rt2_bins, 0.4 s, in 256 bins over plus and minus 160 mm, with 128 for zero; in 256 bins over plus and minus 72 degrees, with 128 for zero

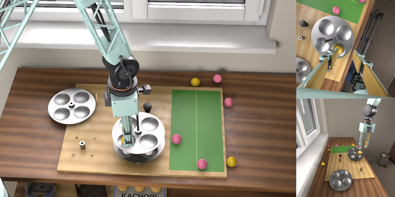R 343 -465 189, 0 -1 -100, -98 -20 0, 54. Base. Camera -663 -647 1509, 66 7 -75, 8 -100 -2

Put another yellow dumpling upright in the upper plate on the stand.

0 111 62 122 128 128 125 177 128 128 128
